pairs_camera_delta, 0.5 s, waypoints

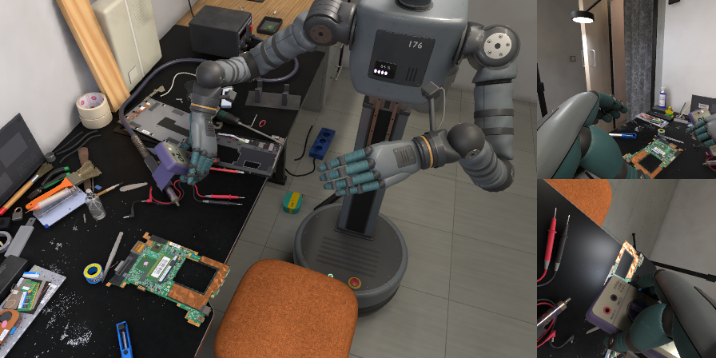R -201 -31 1033, -69 62 37, 55 78 -28, 55, tips 20 13 127, 25 89 127, 2 78 130, -13 80 122, -34 111 98. L 132 -21 806, -74 24 63, 62 -13 77, 90, tips 15 6 124, 21 -99 125, 4 -99 125, -12 -100 122, -28 -100 105. Camera 907, 1 -67 -74

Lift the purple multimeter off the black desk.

R: position x=+89 y=+30 z=-44 rotation rx=+8.9 ry=-25.9 rz=-19.9 grip=-15 thumb thumb_x=-1 thumb_y=+33 thumb_z=-5 index index_x=+0 index_y=-13 index_z=+1 middle middle_x=+1 middle_y=-9 middle_z=-2 ring ring_x=+1 ring_y=-11 ring_z=-1 little little_x=+0 little_y=+2 little_z=-2 | L: position x=-65 y=-14 z=+31 rotation rx=-25.1 ry=+11.9 rz=+0.3 grip=-1 thumb thumb_x=+0 thumb_y=+0 thumb_z=+0 index index_x=+0 index_y=+1 index_z=+0 middle middle_x=+0 middle_y=+0 middle_z=+0 ring ring_x=+0 ring_y=+0 ring_z=+0 little little_x=+0 little_y=+0 little_z=+0
